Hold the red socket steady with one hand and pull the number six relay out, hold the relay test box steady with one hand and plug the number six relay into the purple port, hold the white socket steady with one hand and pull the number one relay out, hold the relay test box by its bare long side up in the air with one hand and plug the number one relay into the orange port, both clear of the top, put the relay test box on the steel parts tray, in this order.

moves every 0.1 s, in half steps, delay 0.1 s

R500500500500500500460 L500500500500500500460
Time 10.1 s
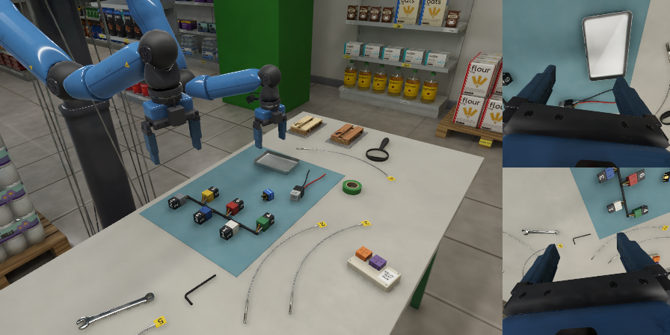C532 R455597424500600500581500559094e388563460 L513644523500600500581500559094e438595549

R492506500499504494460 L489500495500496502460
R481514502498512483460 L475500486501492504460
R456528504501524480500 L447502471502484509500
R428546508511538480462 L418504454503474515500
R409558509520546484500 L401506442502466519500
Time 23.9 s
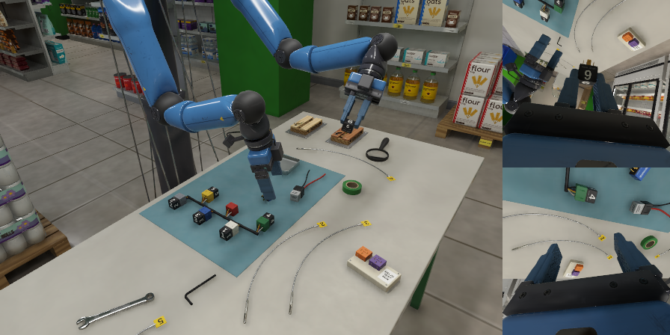C532 R513630437523597505516491598086e439593485 L564598460455570444585514450027e530573546

R559464469459410501500 L524480495486520482500
R558462471458412502500 L508490500494508492500
R558462471458412504500
R561462469457412508500
R561462469458412513500
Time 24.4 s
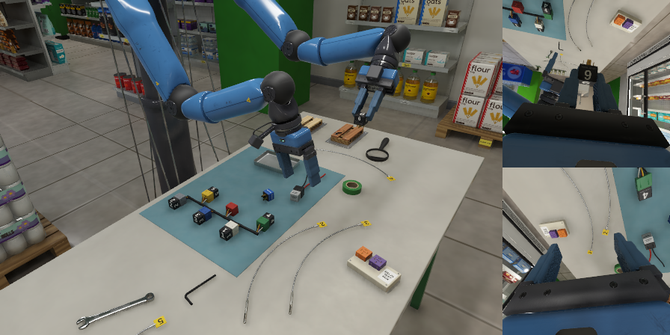C532 R530620428524596487436526572086e451587480 L569594459455570444578500437027e536567543

R561462467457412515500
R561462467457414515500
R561462469455414518500
R559460469454416520500
R558460471456420522500
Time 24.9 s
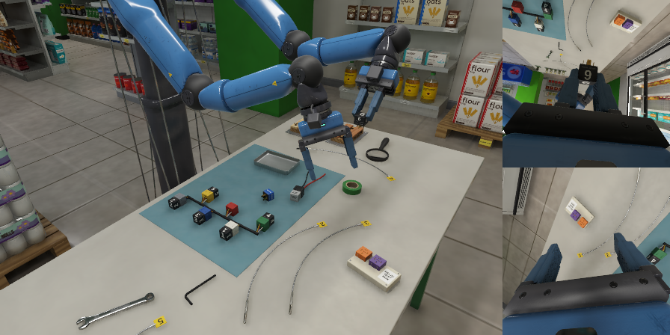C532 R547610420528591469404525488086e463579477 L569594459455570444578500437027e536567543

R554464474458426521500
R540474481468444515500
R524484487479466509500
R512492495490484506500
hold
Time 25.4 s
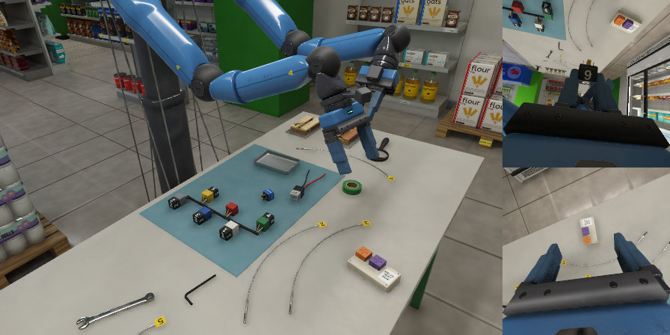C532 R558603414533585459422500437086e470572476 L569594459455570444578500437027e536567543

hold
hold
hold
R498502500 L500502500
R500510500e498512500 L500510500e500510500
R500520500e500524500 L500520500e500522500
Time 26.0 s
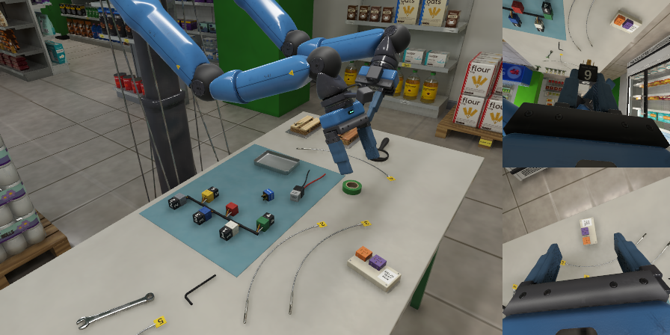C532 R558603414533585459422500437086e471572476 L569595459455570444578500437027e536567543

R500530500e500534500 L498532500e500534500
R500540500e498540500 L500540500e500538500
R500550500e498544501 L500550500e500542500
R500550500e498544501 L500550500e500542500
R498544501e498544501 L500544500e500542500
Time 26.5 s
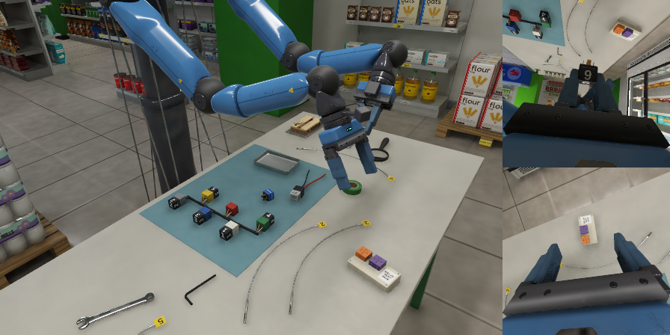C532 R558614414533585459422500437086e471581476 L569606459455570444578500437027e536576543

R498540501e498542501 L500538502e500540500
R500538500e500540500 L498538501e500540500
R500540500e500540500 L498540501e500540500
R500538500e500540500 L500538500e500538500
R500540500e500540500 L500538500e500538500
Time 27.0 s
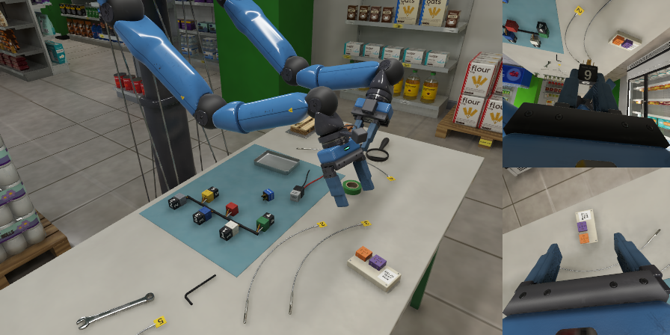C532 R558626414533585459422500437086e470593476 L569618459455570444578500437027e536587544

R500538500e500540500 L500538500e500538500
R500538502e500540500 L500538500e500538500
R500534502e500540500 L500534500e500538500
R498538500e500542500 L500538502e500540500
R498538500e500542500 L500538502e500540500
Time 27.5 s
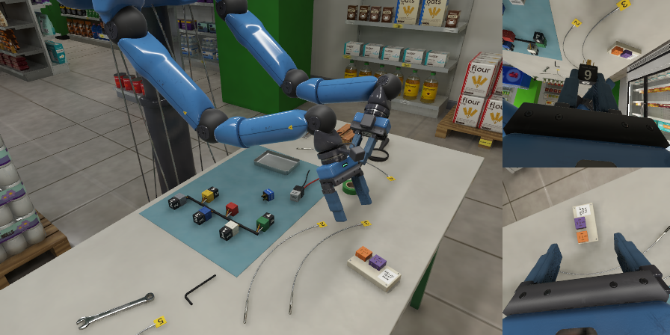C532 R558637414533585459422500437086e471604476 L569628459455570444578500437027e536598543

R500538500e500542500 L500538500e500540500
R500540500e500542500 L498540500e500540500
R500540500e500542500 L498542500e500540500
R500536502e500542500 L500538500e500540500
R500528502e502540500 L500528500e502538499
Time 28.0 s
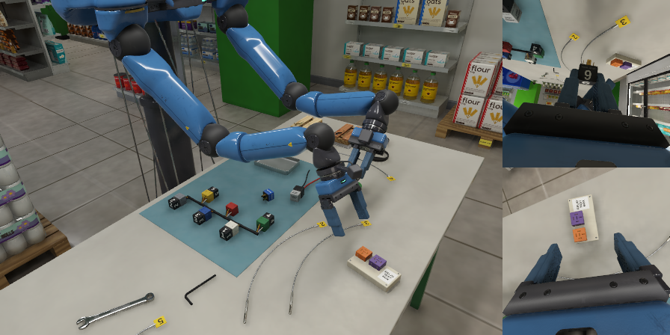C532 R558649414533585459422500437086e471617476 L569641459455570444578500437027e536612543

R500518500e500528500 L500516502e502526499
hold
hold
hold
hold
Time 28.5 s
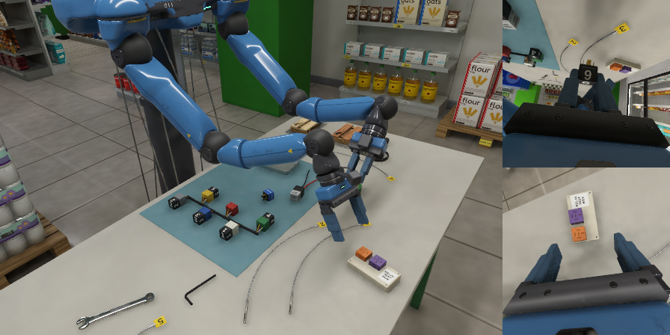C532 R558651414533585459422500437086e471621476 L569643459455570444578500437027e536615543

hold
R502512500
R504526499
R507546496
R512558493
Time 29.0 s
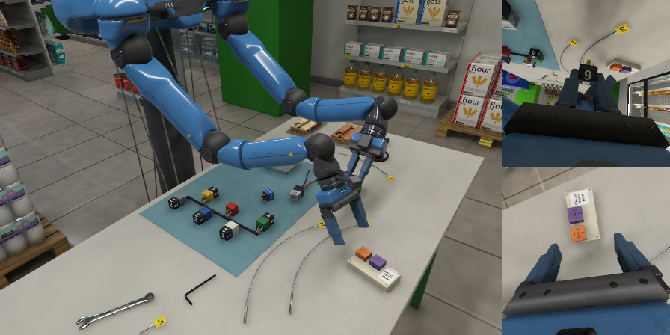C532 R559655414533585459422500437086e471621476 L569643459455570444578500437027e536615543

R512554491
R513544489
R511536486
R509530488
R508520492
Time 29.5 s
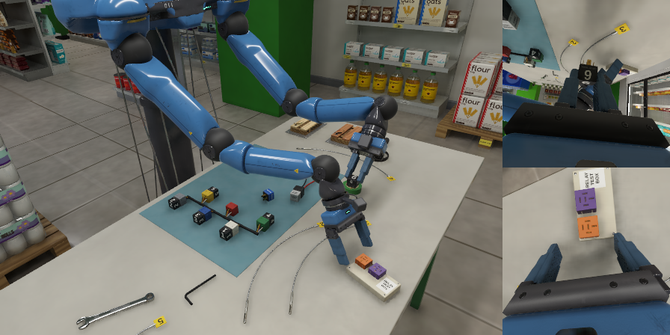C532 R563669410533585459422500437086e473618474 L569643459455570444578500437027e536615543

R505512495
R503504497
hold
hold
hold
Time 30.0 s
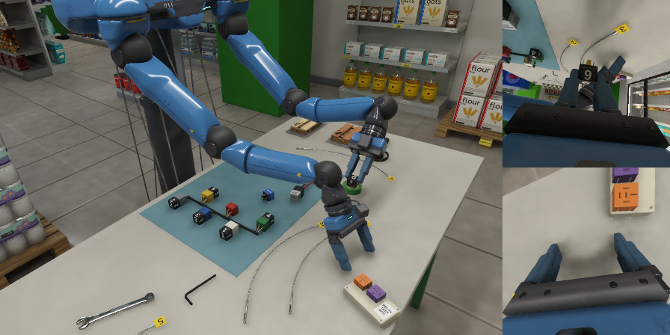C532 R564671409533585459422500437086e475615473 L569643459455570444578500437027e536615543

R494490507
R491478512
R486454517
R477432517
R461428499500504500500
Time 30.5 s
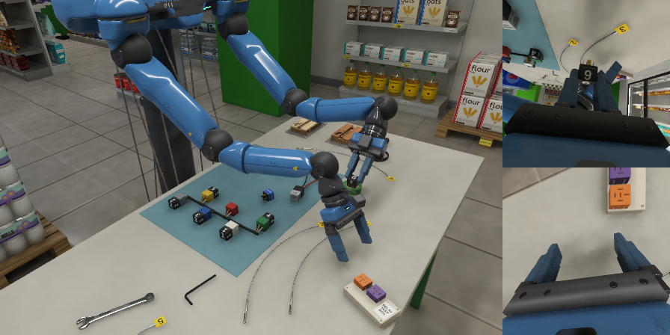C532 R561664412533585459422500437086e472619474 L569643459455570444578500437027e536615543

R445440471500510500500
R430464438500516500500
R418484413500520500500
R411494401500522500500
R411496401500524500500
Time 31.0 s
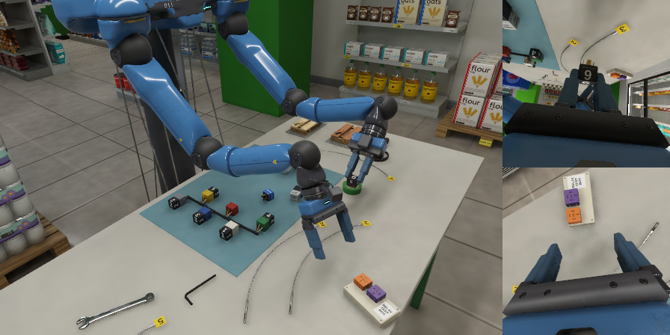C532 R543653398528585455415500447086e465623471 L569643459455570444578500437027e536615543

R413496407500522500500
R419496415500520500500
R439496436500516500500
R462496460500510502500
R484498482 L500500500
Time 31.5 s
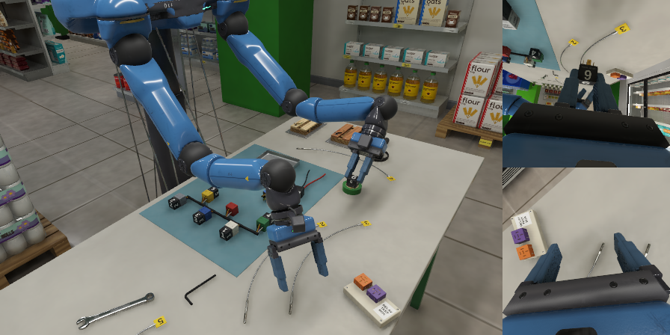C532 R523652376520585451407501463086e458622461 L569643459455570444578500437027e536615543

R495500495
hold
hold
B500500501
B500501511
B500502529
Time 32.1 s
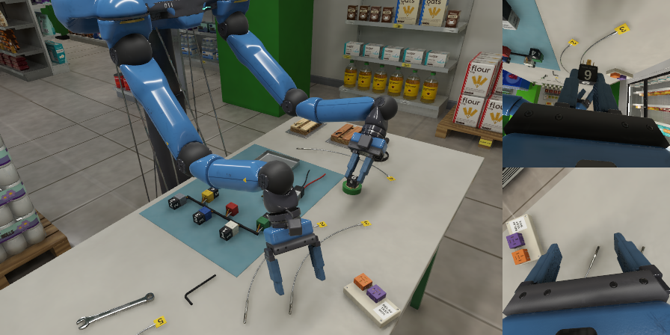C532 R522652374519585450407500464086e458621460 L569643459455570444578500438027e536615543

B500502543
R505496505 B500502548
B500502543
B500502529
hold
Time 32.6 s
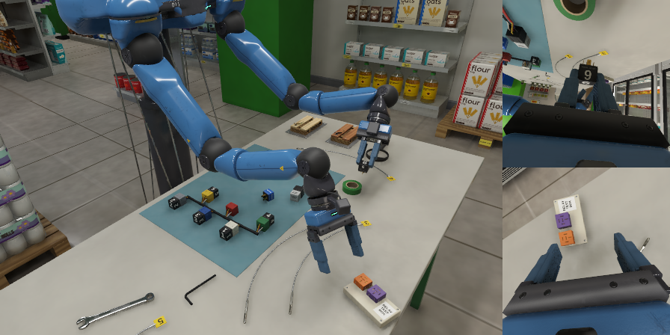C532 R550652391526585454413500451086e473621465 L584643481464569438586500450027e538615560

R495500495500500498500
hold
hold
hold
hold
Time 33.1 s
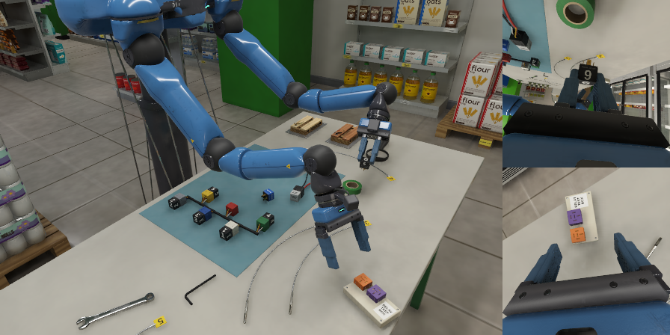C532 R552652392527585454414500449086e475622466 L585643483465570437587500451027e538615562

hold
R498500500
hold
hold
R502510500
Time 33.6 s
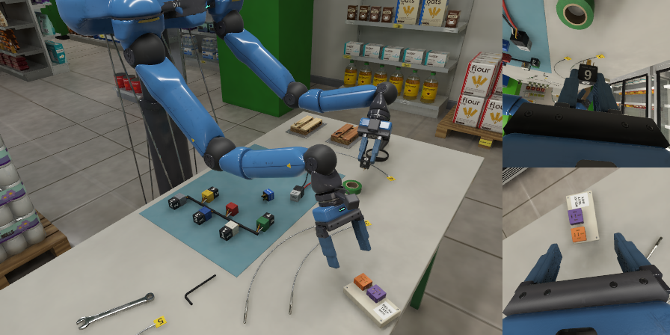C532 R552652392527585454414500449086e475622466 L585643484465570437587500451027e538615562

R504524499
R507542496
R510556492
R511554490
R509544488
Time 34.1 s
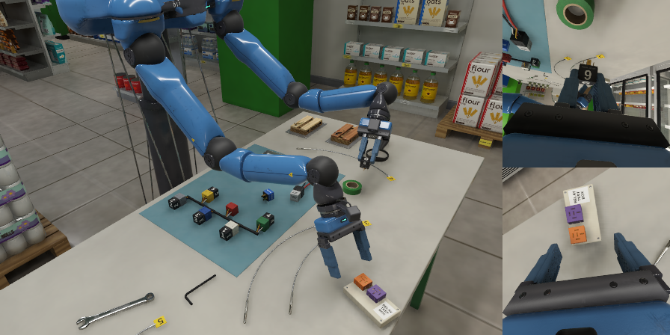C532 R554661391527585454414500449086e475621466 L585643484465570437587500451027e538615562

R510534486
R510526486
R507518489
R503512495
hold
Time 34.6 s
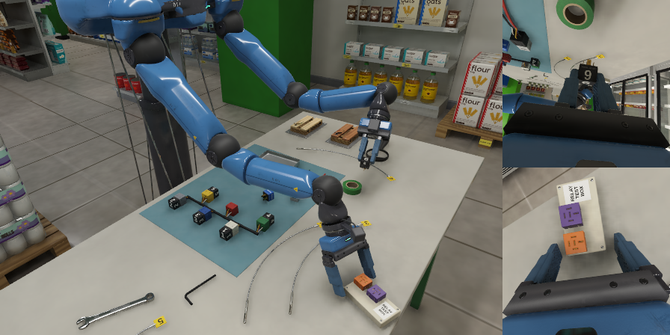C532 R557670388527585454414500449086e478617464 L585643484465570437587500451027e538615562

R500500500
hold
hold
hold
R500498502500498502460
R500498502500498502460
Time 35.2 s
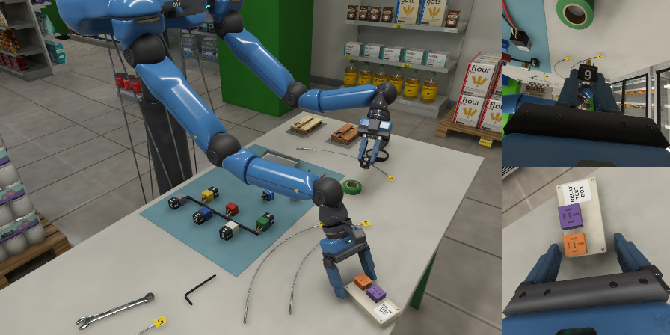C532 R557671387527585454414500449086e478617463 L585643484465570437587500451027e538615562

R500498502500500500460
hold
R500500500500500500460
R500500500500500500460
R500500500500500500490
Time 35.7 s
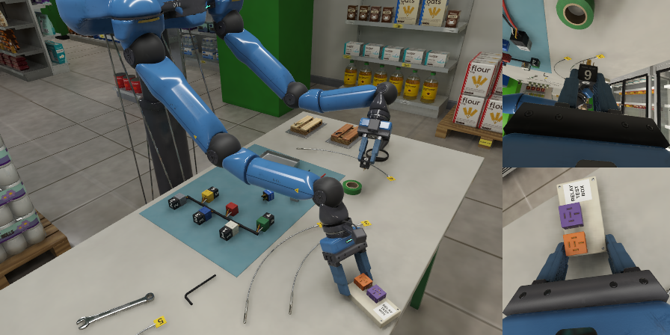C532 R557671388527585454414500449061e478617463 L585643484465570437587500451027e538615562

R500500500500500500490
R500498500500500500490
R500490500
R500476500
R498456501
R494444509
R479450528
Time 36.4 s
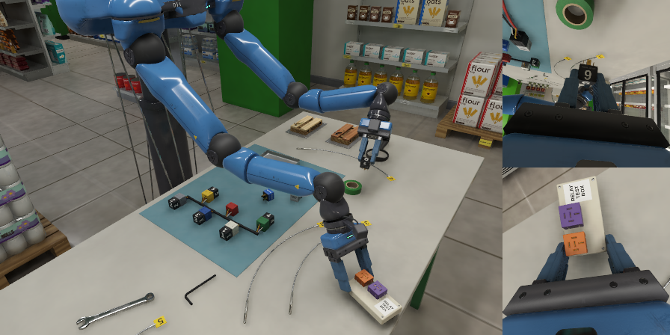C532 R557666388527585454414500449061e478617464 L585643484465570437587500451027e538615562

R464460549500498500500 L498498500
R446474571500496500500 L491498496500502500500
R435484585 L480496489500504500500
R431490593500498502500 L453492474500510500500
R431490593500496502500 L428490458500516500500
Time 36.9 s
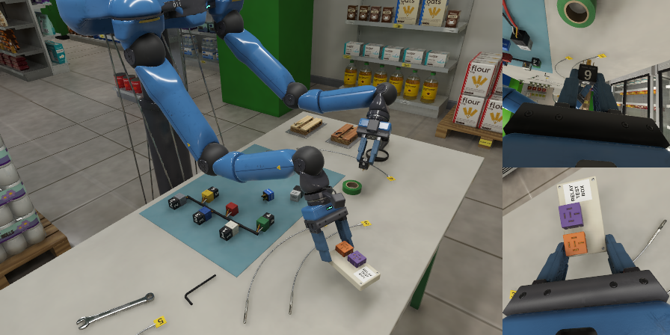C532 R546656403528585455415500447061e467631474 L583643482464570438587500450027e538616561

R429490592500496500500 L410488448500518500500
R429490592502496500500 L401488442500520500500
R429490592502496500500 L399488441500522500500
R430490594500496500500 L401486442500522502500
R432492595 L401486442500522502500
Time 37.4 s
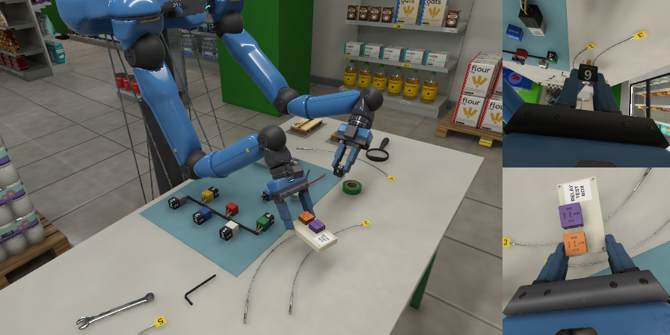C532 R526653428530585456417500444061e449643490 L559640468454570446576500435027e529618553

R434492589500498502500 L401486442500522500500
R446492571501496502500 L405486442500520500500
R461494552 L410488446498518500500
R479498528 L434492460498514500500
R493500511500500500500 L460496476500510500500
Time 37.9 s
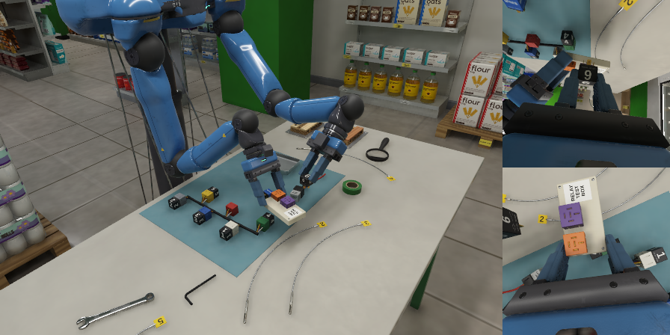C532 R511651450531585457419500442061e433648501 L532637452444570456562500422027e520615541

L482496490
hold
hold
hold
hold
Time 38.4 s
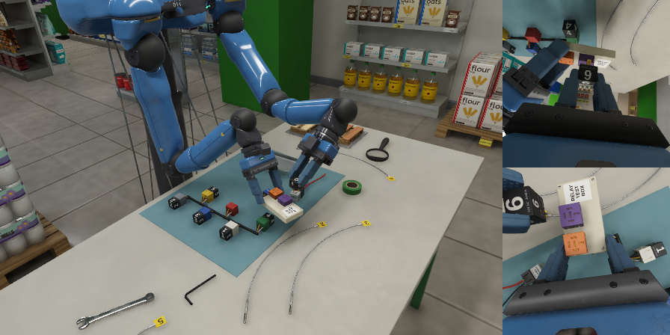C532 R510651451530585457419499441061e432648502 L527636449442570458559500419027e518613538

hold
B500500497
B498500489
B496499477
R496498501 B494499465
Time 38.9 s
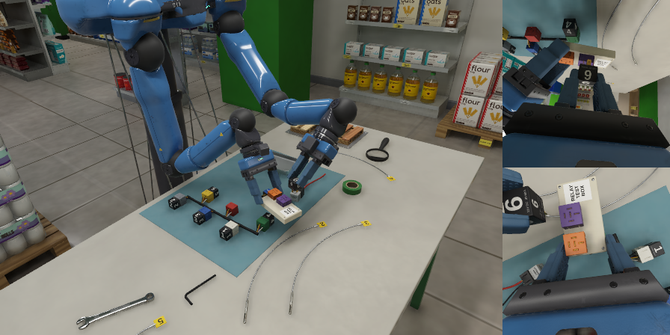C532 R508651450530585457418499443061e431648502 L525636448441570459557500418027e518613537

B493499454
B492499444
B490498437
B489499431
B489499427
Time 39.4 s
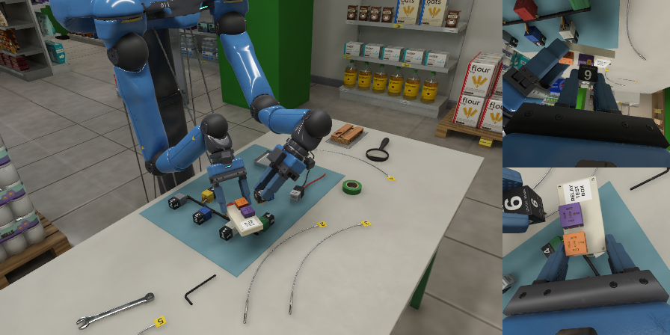C532 R482651440521585452409499459061e416648505 L498636434435570471541500409027e507613524

B489499424
B488498424
B488498426
B489498431
B491499438
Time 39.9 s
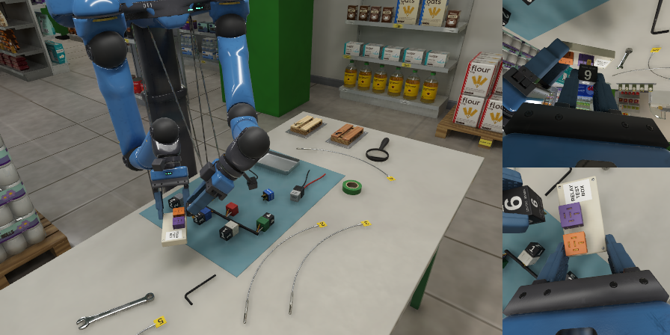C532 R439651434507585448401500486061e395648516 L454636424429570490514500401027e488613507

B492499445
B493499455
B495499466
B497500477
L502500500 B498500489
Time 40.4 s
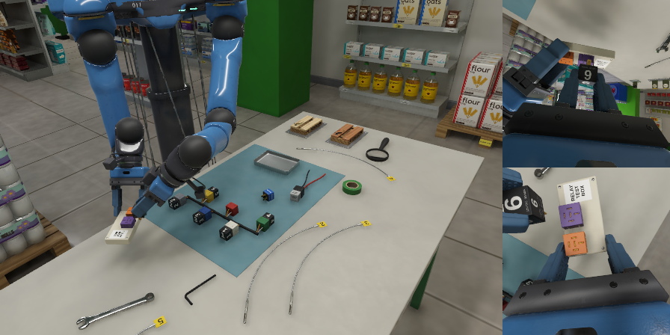C532 R409651438496585448400500507061e382648527 L421636425429570505493500400027e471613499

hold
hold
hold
hold
hold
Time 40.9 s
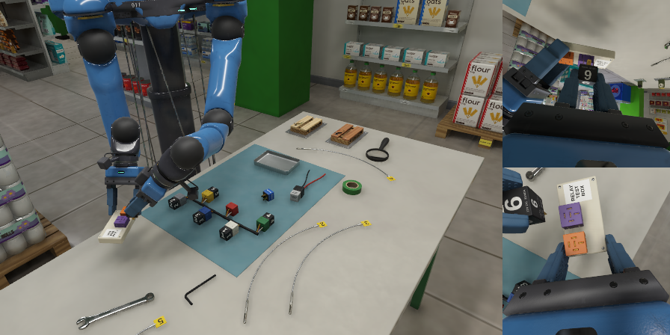C532 R408651438495585448400499508061e382648527 L420636425428570506492500400027e471613499

R502516500
R506538501500498500500
R510562500
R510574500498498500500
R504564501
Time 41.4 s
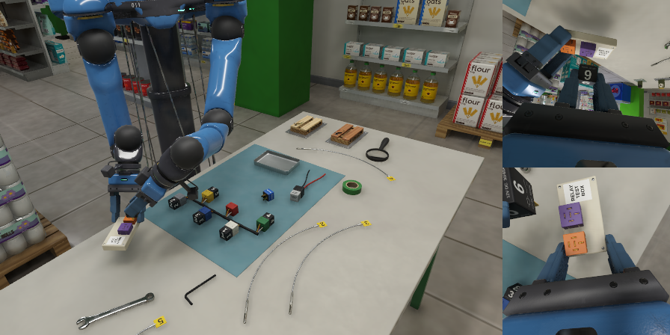C532 R409659438496585448400499507061e380648531 L420636425429570506492500400027e471613499

R501546502
R500526502
R500512502 L500502502
L491514502
L481532502
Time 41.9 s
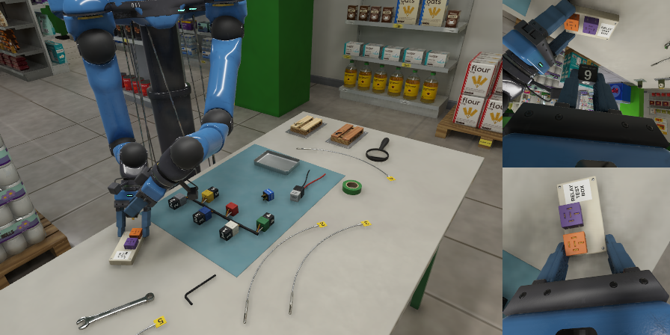C532 R410671438496585447400500506061e377648536 L420636425429570506492500400027e471613500

R500500500 L471554501500498500500
L464570504
L474568504500498500500
L487554501
L496534499
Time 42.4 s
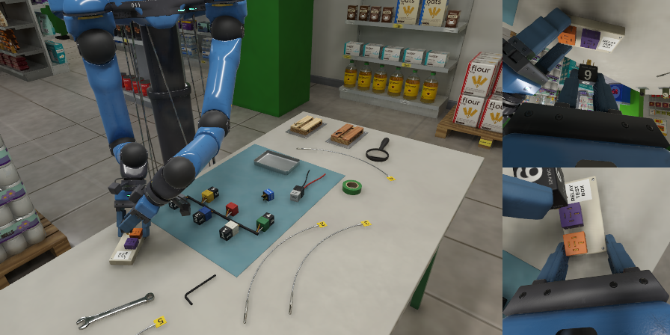C532 R410671438496585447400500506061e377648536 L413653426428570505493501400027e468616502

L500518500
L500508500
hold
hold
hold
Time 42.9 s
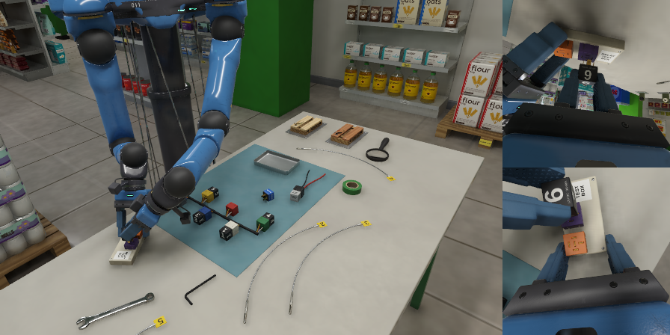C532 R410671438496585447400500506061e377648536 L412656426428570505494500400027e468616502

hold
L499502504500500498500
L500506508
hold
L500502502
hold
